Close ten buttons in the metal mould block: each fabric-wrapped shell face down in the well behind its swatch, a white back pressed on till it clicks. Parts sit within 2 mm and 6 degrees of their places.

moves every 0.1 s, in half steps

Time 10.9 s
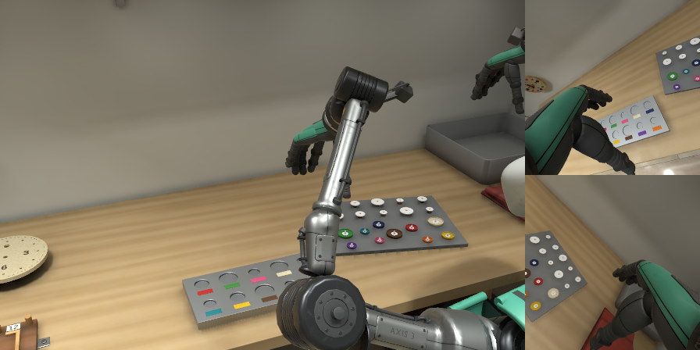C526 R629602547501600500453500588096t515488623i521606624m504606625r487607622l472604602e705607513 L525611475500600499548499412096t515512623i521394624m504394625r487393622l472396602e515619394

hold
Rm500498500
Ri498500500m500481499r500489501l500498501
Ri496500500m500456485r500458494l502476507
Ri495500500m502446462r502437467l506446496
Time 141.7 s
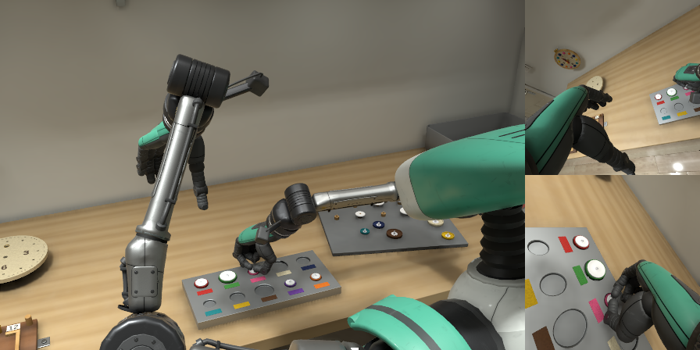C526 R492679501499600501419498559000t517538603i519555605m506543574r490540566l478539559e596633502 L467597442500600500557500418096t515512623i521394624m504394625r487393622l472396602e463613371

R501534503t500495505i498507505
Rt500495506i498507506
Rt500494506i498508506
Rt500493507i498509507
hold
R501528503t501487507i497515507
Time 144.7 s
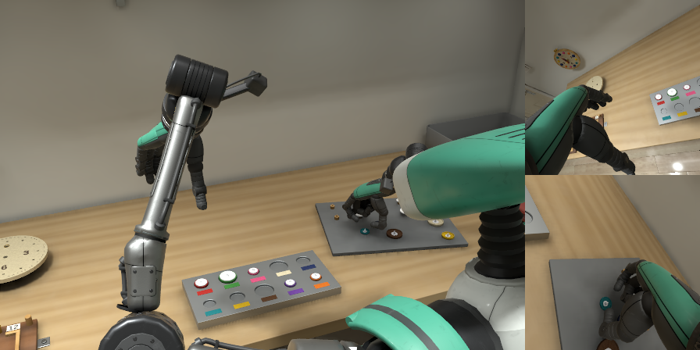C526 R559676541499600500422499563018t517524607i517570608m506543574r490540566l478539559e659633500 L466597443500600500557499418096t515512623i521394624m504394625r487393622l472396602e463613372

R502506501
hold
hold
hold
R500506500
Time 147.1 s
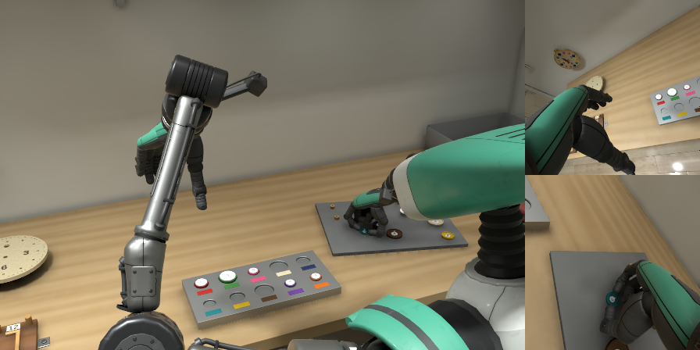C526 R559682541500600500422499563011t517528605i518564607m506544567r490541560l479541554e659634500 L466597443500600500557499418096t515512623i521394624m504394625r487393622l472396602e463613372

Ri500498500
Rt500502500
Rt500501500
Ri500498500
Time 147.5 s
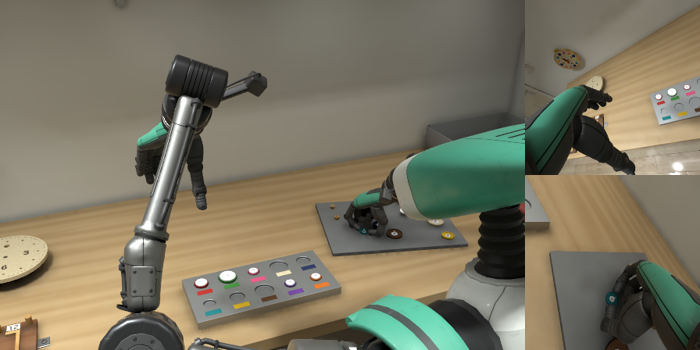C526 R559682541499600500422499563009t517530606i518564607m506544567r490541560l479541554e659634500 L466597443500600500557499418096t515512623i521394624m504394625r487393622l472396602e463613372

Rt500501500i500497500m500500501
hold
R503494499
R503488499
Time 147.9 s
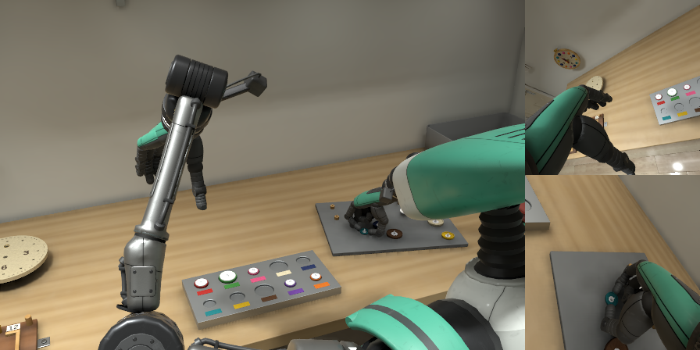C526 R559681541500600500422500563008t517530606i518563608m506544568r490541560l479541554e659634500 L466597443500600500557499418096t515512623i521394624m504394625r487393622l472396602e463613372

R500480500
R496476499t500502499i500498499e495486502
R486472491
R473470480t500502499
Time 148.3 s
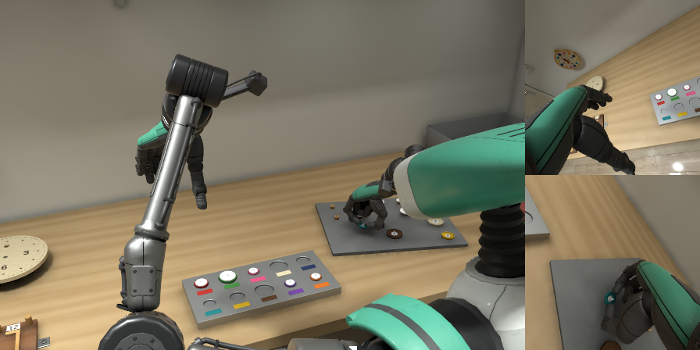C526 R558677540499600500423499563007t517530606i518562607m506544568r490541560l479541554e658632500 L466597443500600500557500418096t515512623i521394624m504394625r487393622l472396602e463613371

R453474466
R434476454500498500500
R421480443
R418484440
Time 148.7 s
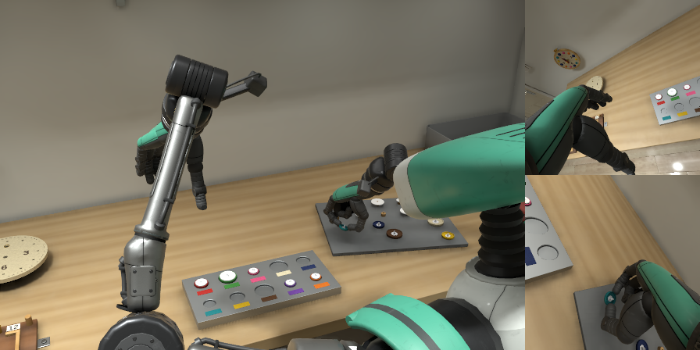C526 R543671529500600500422500563007t517531606i518562607m506544568r490541560l479541554e648631505 L466597443500600499557499418096t515512623i521394624m504394625r487393622l472396602e463613371

R416488438
R414492437498498499500e415490518
R414494439
R414494439500498500500
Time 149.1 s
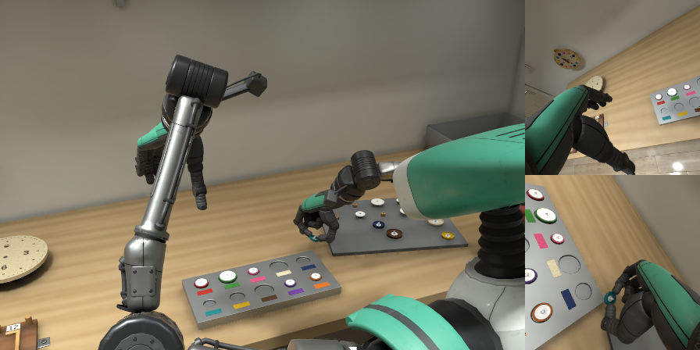C526 R524670516500600499421500562007t517531606i518562607m506544568r490541560l479541554e631630508 L466597443500600499557499418096t515512623i521394624m504394625r487393622l472396602e463613371

R414496437
R414498437
R414500439
R416500439500498500500
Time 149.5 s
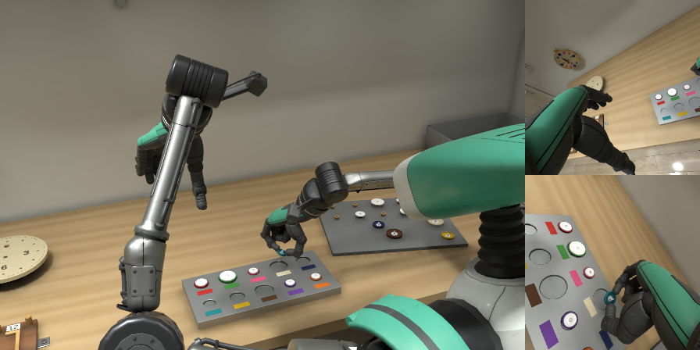C526 R506670502500600500421500561007t517531606i518562607m506544568r490541560l479541554e611629507 L466597443500600499557499418096t515512623i521394624m504394625r487393622l472396602e463613371

R416502439
R414504439
R414506439501498503500
R416506439
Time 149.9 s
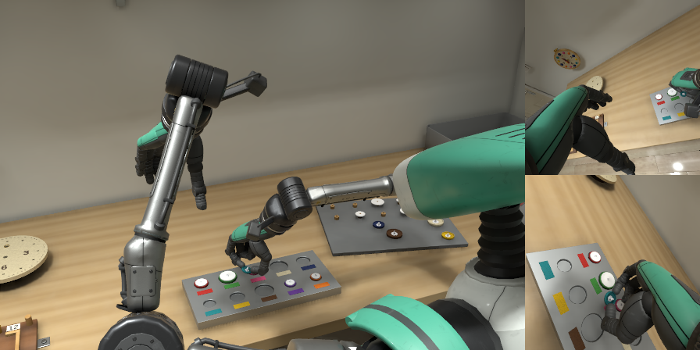C526 R487671489500600500420500560007t517531606i518562607m506544568r490541560l479541554e591628500 L466597443500600499557499418096t515512623i521394624m504394625r487393622l472396602e463613371

R423508442
R429512449
R440514459500498500500
R456516469t500502499i500497500
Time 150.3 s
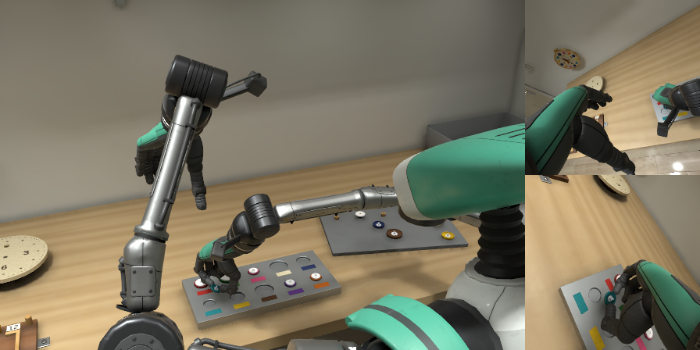C526 R473674479501600500420501559007t517531606i518562607m506544568r490541560l479541554e576629489 L466597443500600500557499418096t515512623i521394624m504394625r487393622l472396602e463613371

R473516480m500500499
R487514489i500498499
R495506496
hold
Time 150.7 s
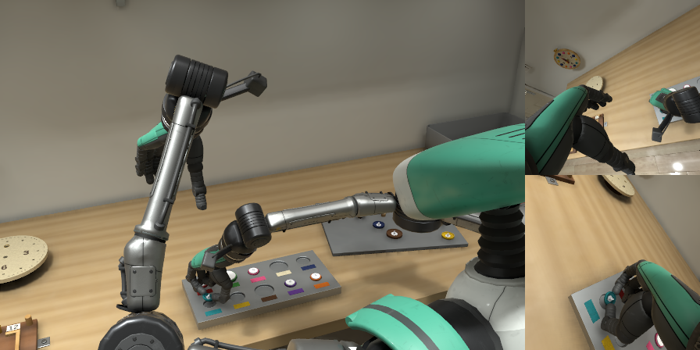C526 R470676476501600500420501559007t517531607i518562607m506544567r490541560l479541554e572630485 L466597443500600500557499418096t515512623i521394624m504394625r487393622l472396602e463613371

hold
R501506503
R503510503
R503512503
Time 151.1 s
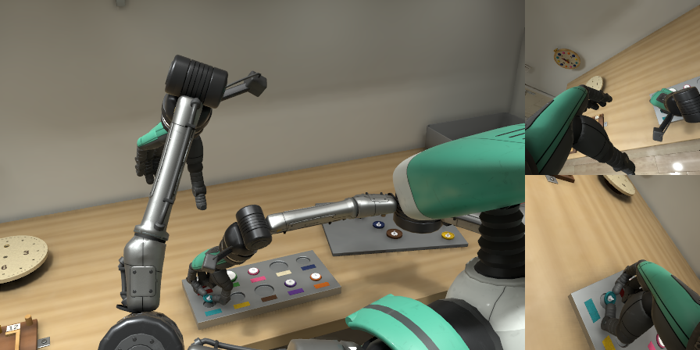C526 R470677477500600500420500559007t517531606i518562607m506544567r490541560l479541554e572630486 L466597443500600500557499418096t515512623i521394624m504394625r487393622l472396602e463613371

R502512501
R500510500
R500506500t500501499i500498500m500500501
R500504500i500499500m500500501
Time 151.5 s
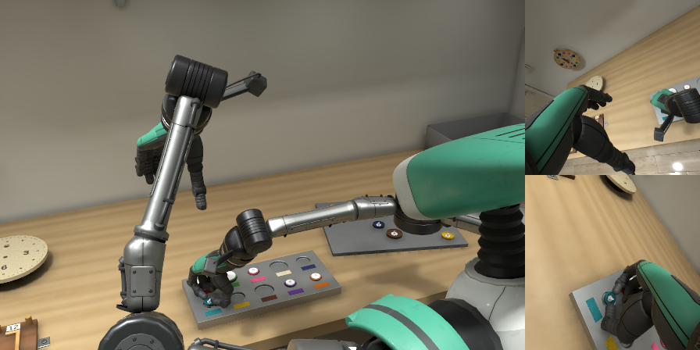C526 R470679477500600500420500559007t518531607i518562607m506543568r490541560l479541554e572631486 L466597443500600500557499418096t515512623i521394624m504394625r487393622l472396602e463613371

Rt500499500i500501500m500500499
Rt500498500i500502500m500500499
Rt500497500i500502500
Rt500497500i500503500
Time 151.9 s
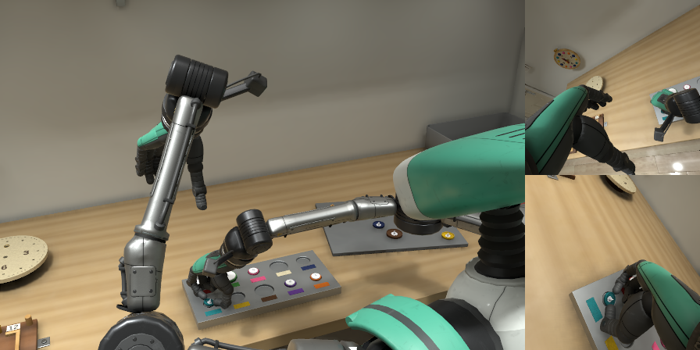C526 R470679477500600500420500559010t518529606i518563607m506544567r490541560l479541554e572631486 L466597443500600500557499418096t515512623i521394624m504394625r487393622l472396602e463613371

Rt499493502i499507501m500500501r500500501l500500501
Rt499493501i498508501m500500504r500500502l500500502
Rt499494501i498508501m500500505r500498503
Rt500496500m500500505r500499503l500500502
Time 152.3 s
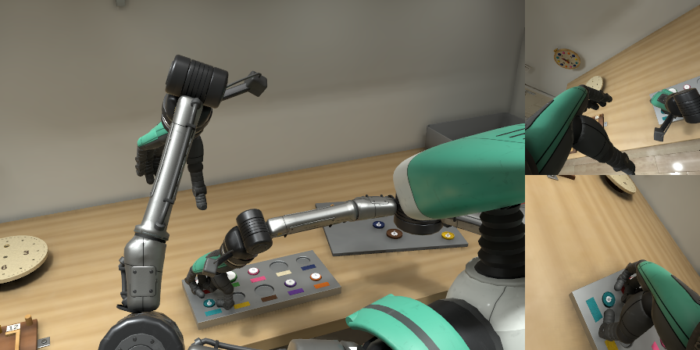C526 R470679477500600500420500559019t517523607i517570607m506543570r490540562l478541556e572631486 L466597443500600500557499418096t515512623i521394624m504394625r487393622l472396602e463613371

Ri499504501
Ri500502500m500500502r500501503l501499503
Rt500503499i500498500m500500499r500501501l501499501
Rt500504499i500497500m500500497r500501498l501499499
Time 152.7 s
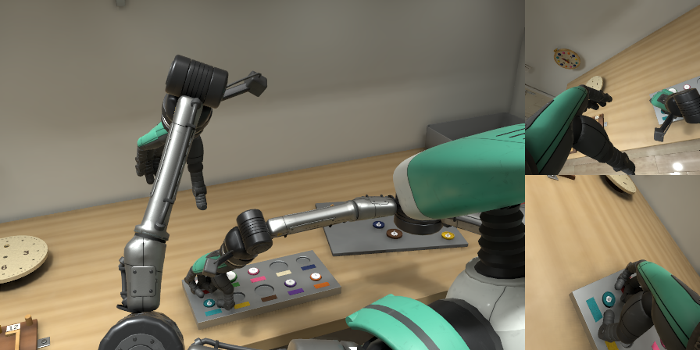C526 R470679477500600500420500559020t517522606i517571607m506543573r490541565l479540558e572631486 L466597443500600500557499418096t515512623i521394624m504394625r487393622l472396602e463613371

Rr500500497l500500497
R501500498m500500498l500500498
R501494498t500500501l500501500
R501486498t500498501i500502501m500500502r500500502l500500502
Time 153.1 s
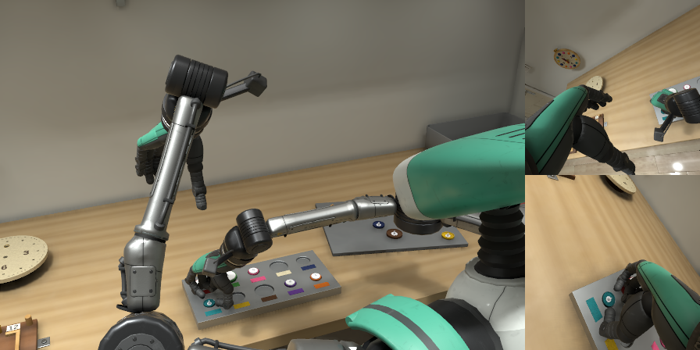C526 R470679477500600500420500559017t517525606i517569607m506543570r490540562l479540556e572631486 L466597443500600500557499418096t515512623i521394624m504394625r487393622l472396602e463613371

R500480500t500497501m500500504l500499503
R503476503t500502500i500498501r500500503
R517476512t500503499i500497499m500500501r500500501
R533476525500502500500t500502500i500498500m500500501r500500501
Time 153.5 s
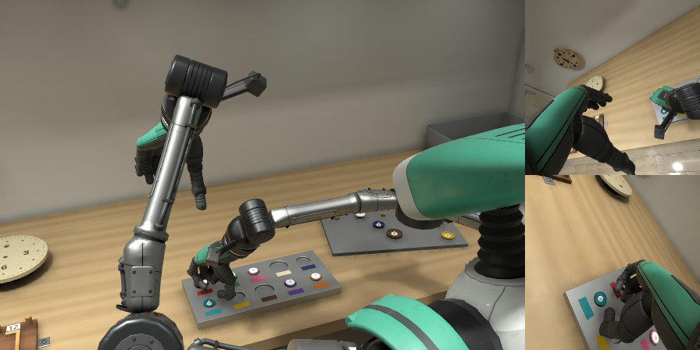C526 R472674479500600500420500560016t517525606i517568607m506543574r490540565l479539559e574629487 L466597443500600500557499418096t515512623i521394624m504394625r487393622l472396602e463613371

R553478543500504500500t500501499i500498499m500501500
R567482556500506500500t500502500m500500497r500500498l500501498
R579486565500506500500t500499500i500499500m499500500r500500501l501500500
R584490569500506500500t500499501i500501501m500500501l500500501
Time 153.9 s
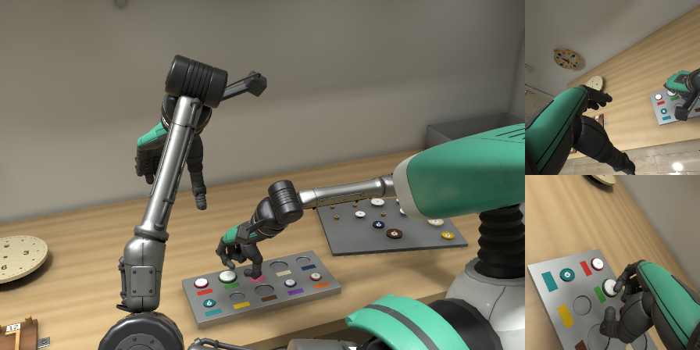C526 R487670491500600500422499563015t517526606i517567607m506543573r491540565l479539559e587627497 L466597443500600500557499418096t515512623i521394624m504394625r487393622l472396602e463613371

R587492570500506500500
R587494570498506499500
R587494570499506497500
R587496572501506498500
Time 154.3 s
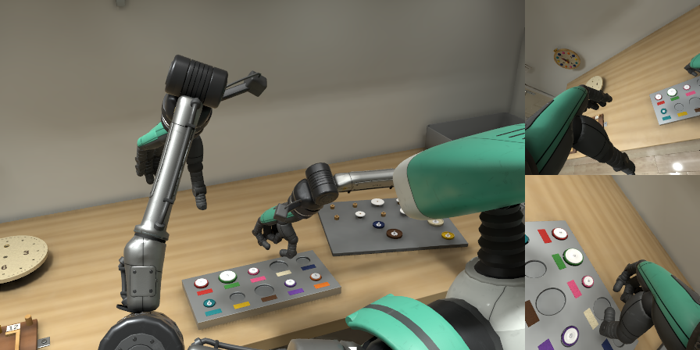C526 R506669507500600500425500566016t517525607i517568608m506544574r491540566l478539560e606627506 L466597443500600500557499418096t515512623i521394624m504394625r487393622l472396602e463613371

R587496572500506500500
R587498570498506499500
R587498570499506497500
R585498571501506498500
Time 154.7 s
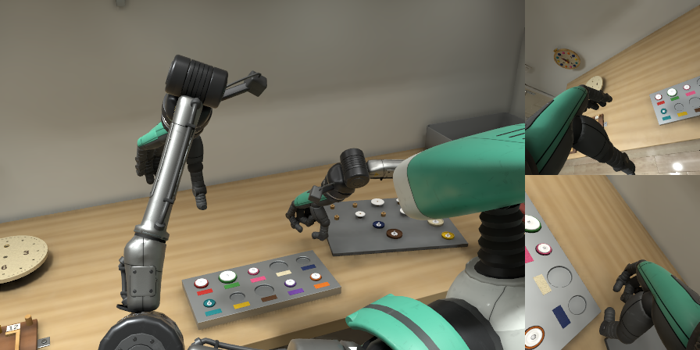C526 R525669522500600500428500570016t517525607i517568608m506544574r491540566l478539560e625628508 L466597443500600500557499418096t515512623i521394624m504394625r487393622l472396602e463613371

R585500571500506500500
R587500570500506500500
R587500570500506500500
R587502570500506500500
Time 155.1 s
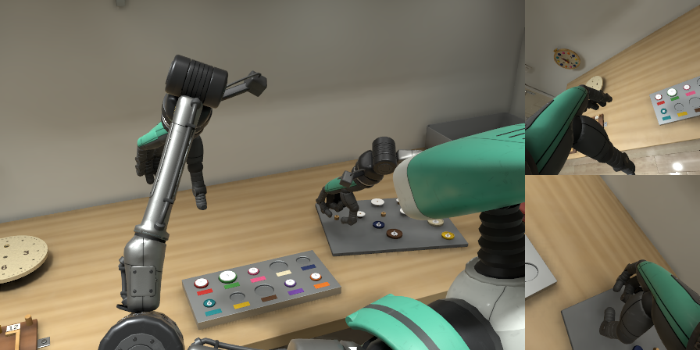C526 R543669538499600500432500573016t517525607i517568608m506544574r491540566l478539560e642629506 L466597443500600500557499418096t515512623i521394624m504394625r487393622l472396602e463613371

R587504572500506500500
R587504572501506498500
R587504572501506498500
R587504570500506500500
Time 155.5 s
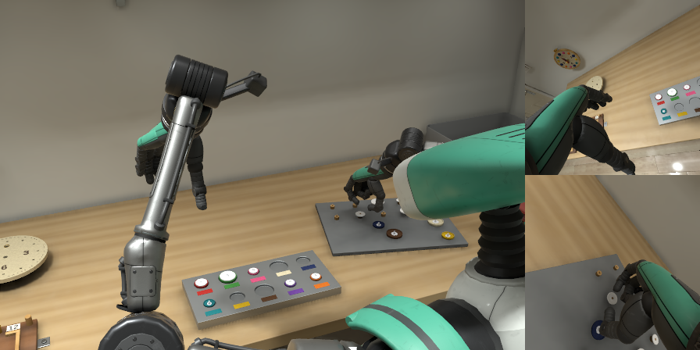C526 R562670553500600500435500576016t517525607i517568608m506544574r491540566l478539560e654630502 L466597443500600500557499418096t515512623i521394624m504394625r487393622l472396602e463613371

R587506570500506500500
R585508569502506501500
R580512566502506501500
R572512560500506500500
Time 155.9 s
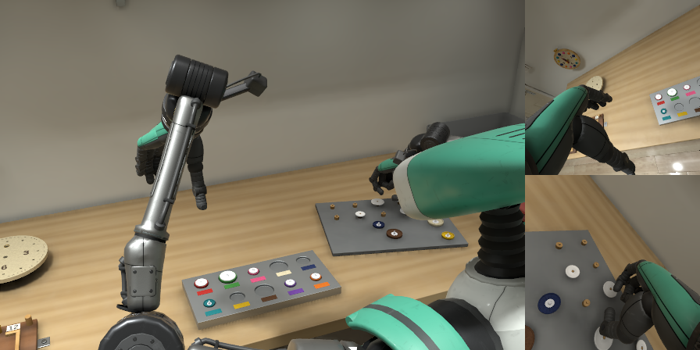C526 R580672568500600500438500578016t517525607i517568608m506544574r491540566l478539560e662631499 L466597443500600500557499418096t515512623i521394624m504394625r487393622l472396602e463613371

R559514549500506500500
R544516537500506500500
R530514524501506498500
R517512512
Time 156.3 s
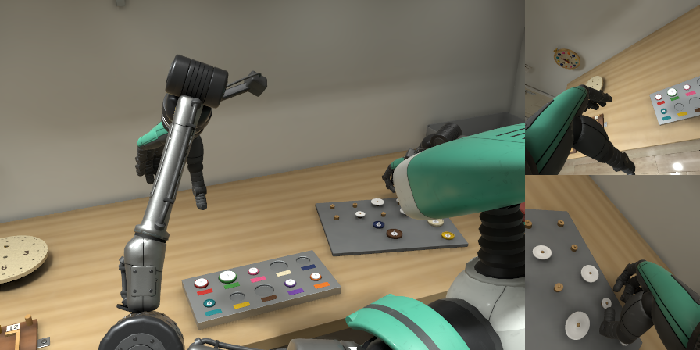C526 R588675575500600500441500581016t517525607i517568608m506544574r491540566l478539560e663632498 L466597443500600500557499418096t515512623i521394624m504394625r487393622l472396602e463613371

R507508505
hold
hold
R499502497
R498506495
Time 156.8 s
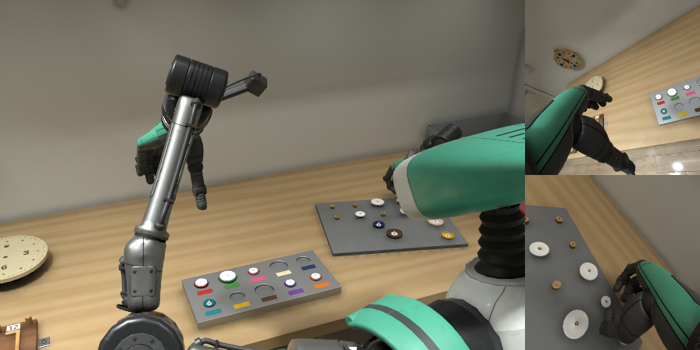C526 R589677576500600500441500581016t517525607i517568608m506544574r491540566l478539560e663632498 L466597443500600500557499418096t515512623i521394624m504394625r487393622l472396602e463613371

R499512497
R500514500
R500514500
R500510500
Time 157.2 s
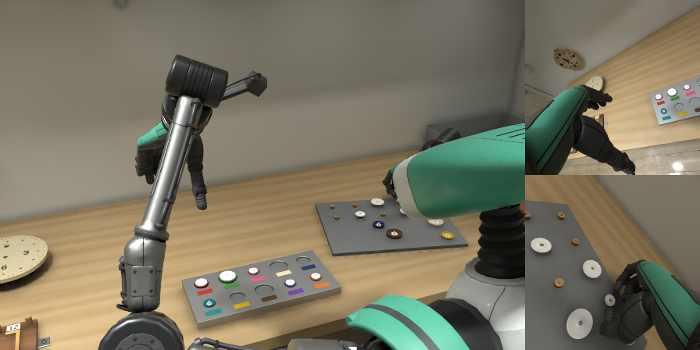C526 R588679575500600500441500581016t517525607i517568608m506544574r491540566l478539560e664633498 L466597443500600500557499418096t515512623i521394624m504394625r487393622l472396602e463613371

R501506498
hold
hold
R500500500t501503500i500497500
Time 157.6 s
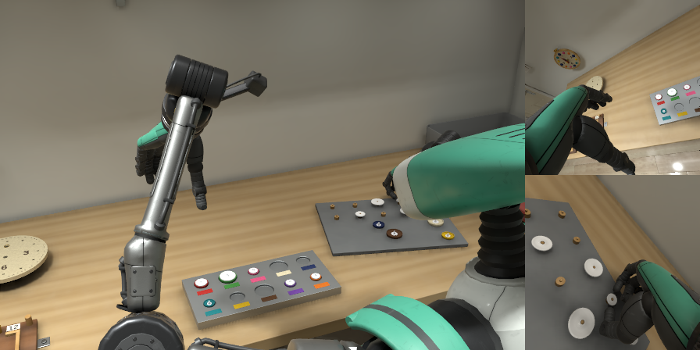C526 R588680575500600500441500581016t517525607i517568608m506544574r490540566l478539560e664633497 L466597443500600500557499418096t515512623i521394624m504394625r487393622l472396602e463613371

Rt501505500i501495500
Ri501495500
Ri500495500
Rt500502500i500495500
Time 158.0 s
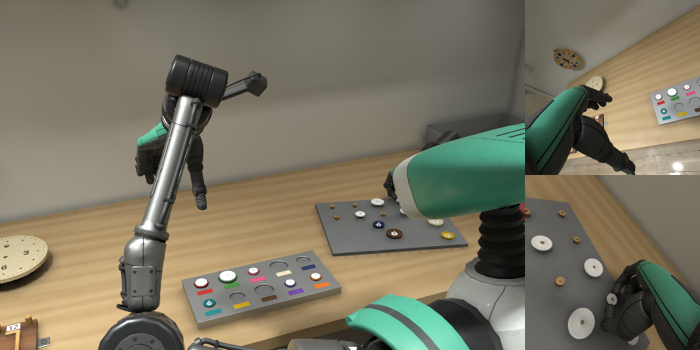C526 R588680575500600500441500581008t518530607i518562608m506544574r491540566l478539560e664633498 L466597443500600500557499418096t515512623i521394624m504394625r487393622l472396602e463613371

Ri501495500
Rt500499499i500499499r500500499
Rt500501498i500498498m500500498r500500497l501500498
Rm500500497
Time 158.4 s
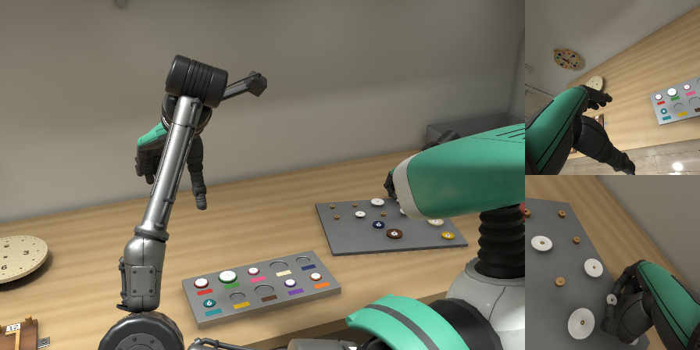C526 R588680575500600500441500581007t518530606i518561608m506544573r491540564l479539559e664633498 L466597443500600500557499418096t515512623i521394624m504394625r487393622l472396602e463613371

Rt500503499i500497499m500500497r500500497l501500497
Rm500500497r500500497
Rm500500497l500500498
Rm500500497r499501498l500501498
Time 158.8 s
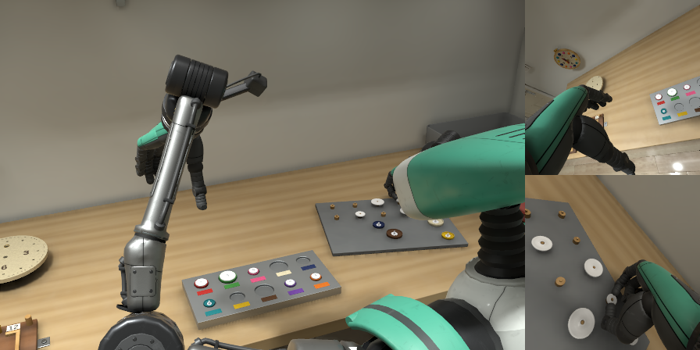C526 R588680575500600500441500581006t518532606i518560608m507544569r491540561l479539556e664633498 L466597443500600500557499418096t515512623i521394624m504394625r487393622l472396602e463613371

hold
R500494500
R500486500
R500480500i501496499
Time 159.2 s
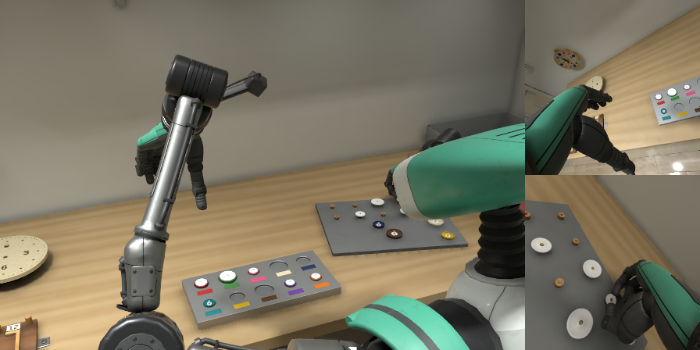C526 R589679575500600500441500581005t518532606i518560608m507544567r490541560l479540555e664633498 L466597443500600499557499418096t515512623i521394624m504394625r487393622l472396602e463613371

R497476497
R486474486e500488500
R469474474500498500500
R449478458500496500500
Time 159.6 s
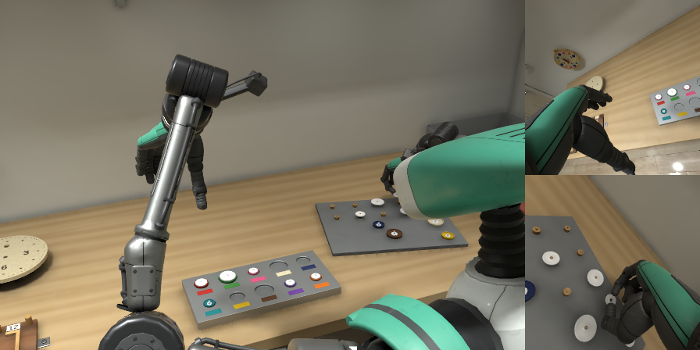C526 R584673571500600500440500580005t518532606i519560608m507544567r490541560l479540555e663631498 L466597443500600500557499418096t515512623i521394624m504394625r487393622l472396602e463613371

R431482445500494500500
R421484437500494500500
R415486431500494500500
R413490428499494502500t500502499i500496498r500501499l500500499
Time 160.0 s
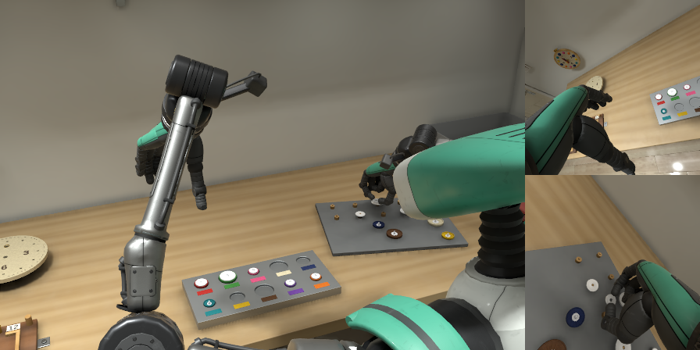C526 R569671559500600500437500578005t518532606i519560608m507544567r490541560l479540555e659631500 L466597443500600499557499418096t515512623i521394624m504394625r487393622l472396602e463613371

R413492428497494501500m500500499e461494520
R413494428498494499500e452492521
R413496428500494500500r500500499e446494521
R413496428500494500500
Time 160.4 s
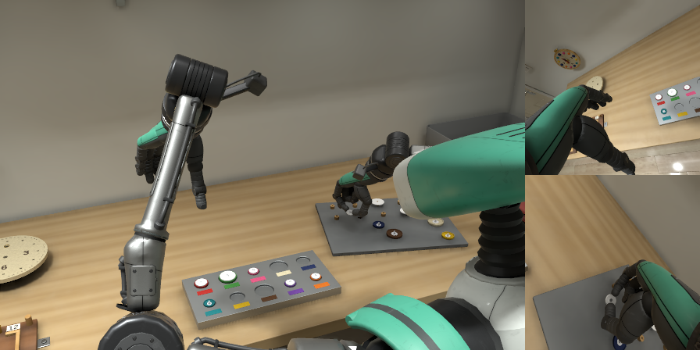C526 R550669544500600500434500575005t518532607i518559607m507544567r490542559l478540554e649630504 L466597443500600500557500418096t515512623i521394624m504394625r487393622l472396602e463613371

R413498428500494500500
R413496428500494500500
R413498428500494500500
R413498428500494500500
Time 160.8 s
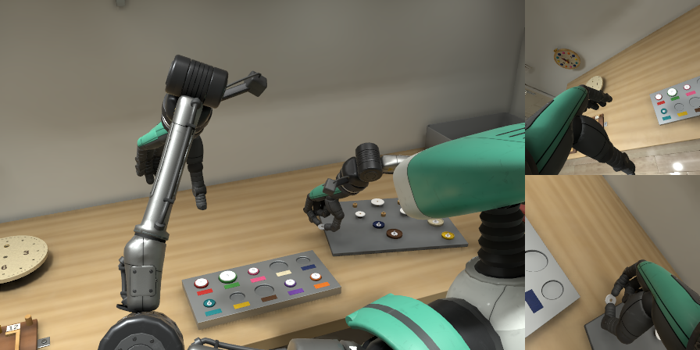C526 R529669526500600500431500572005t518532607i518559607m507544567r490541559l478540554e634629508 L466597443500600499557499418096t515512623i521394624m504394625r487393622l472396602e463613371

R413498428499494502500
R413500430499494502500
R413502430500494500500
R413502428500494500500
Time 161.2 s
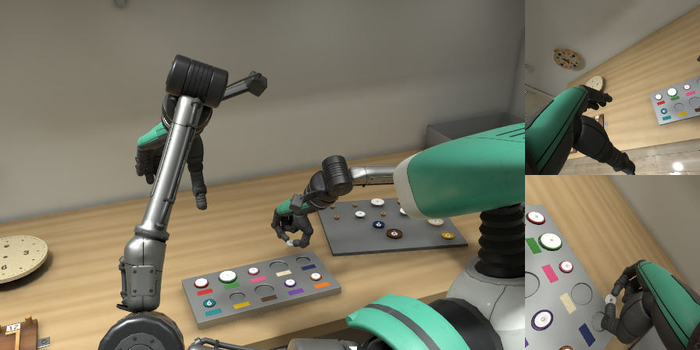C526 R510669511500600500427500569005t518532607i518559607m507544567r490541559l478540554e615629508 L466597443500600499557499418096t515512623i521394624m504394625r487393622l472396602e463613371

R413502428500494500500
R413502428500494500500
R415504429501494503500
R415506429501494503500
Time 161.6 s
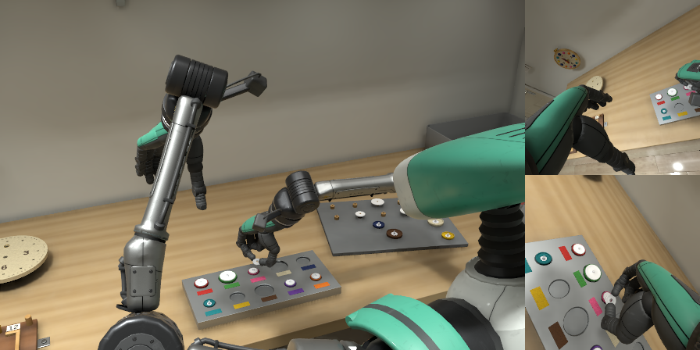C526 R494670497500600500425500566005t518532607i518559607m507544567r490541559l478540554e595628502 L466597443500600499557499418096t515512623i521394624m504394625r487393622l472396602e463613371

R415508429499494502500
R420510433500494500500i500498500
R428510440500494500500
R441510451501494503500
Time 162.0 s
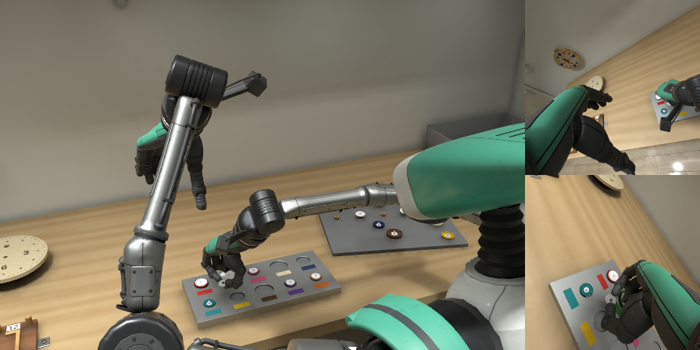C526 R475672481501600500422501562005t518532607i518559608m507544567r490541559l478540554e578628491 L466597443500600499557499418096t515512623i521394624m504394625r487393622l472396602e463613371

R454512462501494503500
R470514476499494502500
R485514488
R495508496
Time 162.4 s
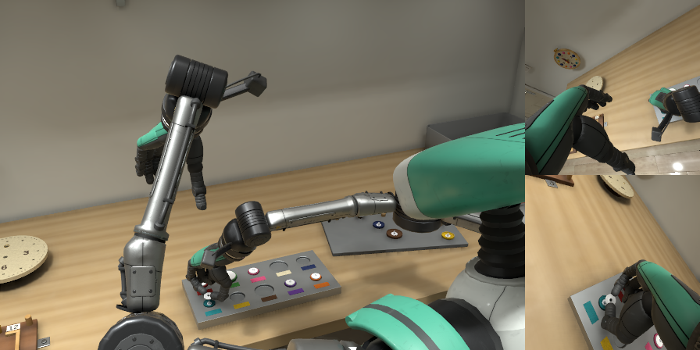C526 R469675476500600500420500559005t518532607i518560608m507544567r490541559l478540554e572630485 L466597443500600500557499418096t515512623i521394624m504394625r487393622l472396602e463613371

hold
R500498500
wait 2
R502502501
R504504499
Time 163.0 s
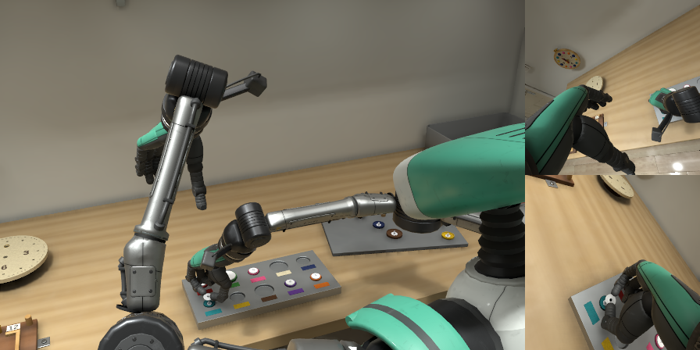C526 R470676476500600500420500559005t518532607i518560608m507544567r490541559l478540554e572630485 L466597443500600500557499418096t515512623i521394624m504394625r487393622l472396602e463613371

R503508499
R500508500
R500508500
R502508501
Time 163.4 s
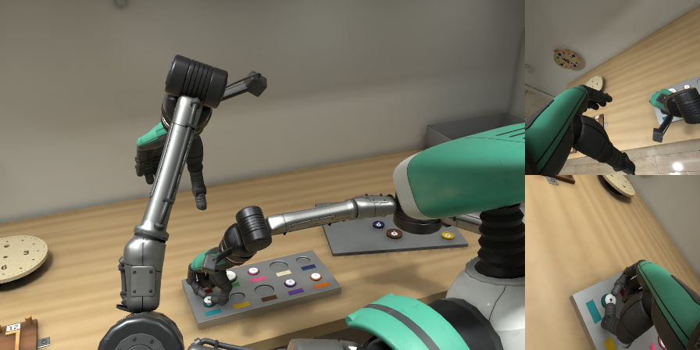C526 R470678476500600500420500559005t518532607i518560608m507544567r490541559l478540554e572631485 L466597443500600500557499418096t515512623i521394624m504394625r487393622l472396602e463613371

hold
hold
hold
hold
Rt500501499i500498499
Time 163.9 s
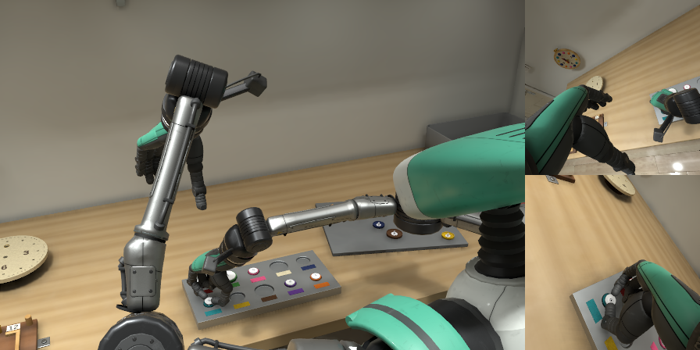C526 R470678476500600500420500559005t518532607i518560608m507544567r490541559l478540554e572631486 L466597443500600500557499418096t515512623i521394624m504394625r487393622l472396602e463613371

Rt500501500i500499500
Rt500499500i500501500
Rt500498500i500502500
Rt500497500i500503500
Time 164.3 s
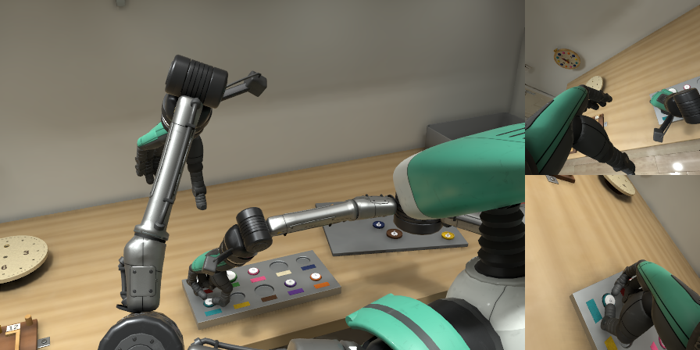C526 R470678476500600500420500559007t518530607i518561609m507544567r490541559l478540554e572631486 L466597443500600500557499418096t515512623i521394624m504394625r487393622l472396602e463613371

Rt500496500i499505500m500500502r500500501l500500501
Rt500499499m500500504r500500503l501499502
Ri500502499m500500505r500500504l501498503
R499498497t499503499i500498499m500500505l501499503
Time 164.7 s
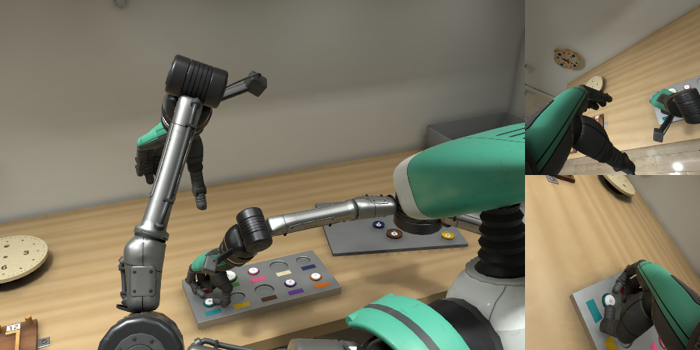C526 R470678476500600500420500559011t518529606i517565608m507544571r490541562l479539556e572631486 L466597443500600500557499418096t515512623i521394624m504394625r487393622l472396602e463613371

R499496497r500500502
R501494498t500505500i501495500m500500502r500499503l500501503
R501494498i500495500
Ri500496500
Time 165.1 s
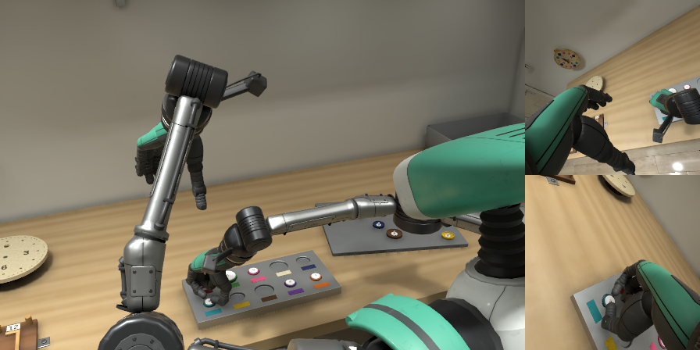C526 R470677476500600500420500559004t517533606i518560608m507544574r490540566l479539560e572631485 L466597443500600500557499418096t515512623i521394624m504394625r487393622l472396602e463613371

R500498500t500502500
R500502500t500502500i500499500
R500508500t500499499i500498499
R500514500t501505497i502492496m500500498r500500498l500500498
R500516500t500499500i500499500m500500501r500500501l500499500
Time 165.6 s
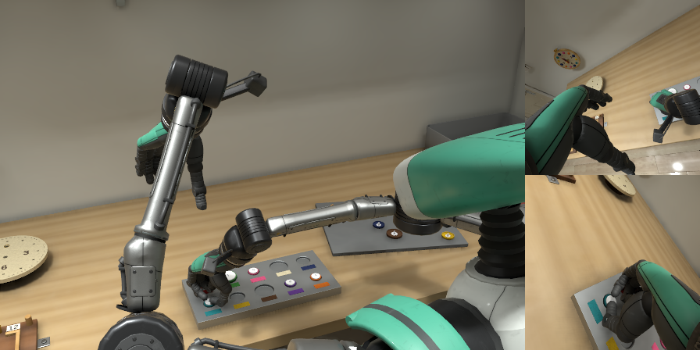C526 R469678476499600500420500559001t518535606i518558607m507544574r490540566l479539560e572631485 L466597443500600500557499418096t515512623i521394624m504394625r487393622l472396602e463613371

R503518499t500504499i500497499m500500499r500500499l500500499
R502524501t501506498i501495498m500500497r500500497l501500497
R502528501i501495499r500500497l501501497
R502530501t501502501i500498501m500500497r500500497l501501497
